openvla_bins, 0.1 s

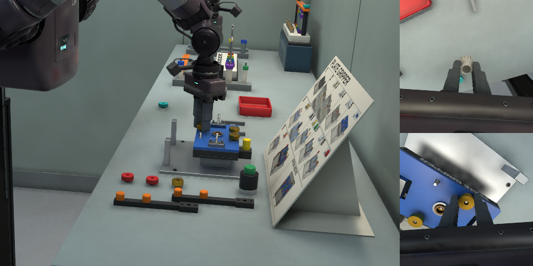R 5 -21 1466, -6 95 32, -57 -29 77, 23. L 14 -220 1749, -7 95 31, -48 25 -84, 17. Base. Camera 525, 6 -95 -32

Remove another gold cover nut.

128 128 128 131 88 115 0 128 128 128 128 128 128 0 128 128 128
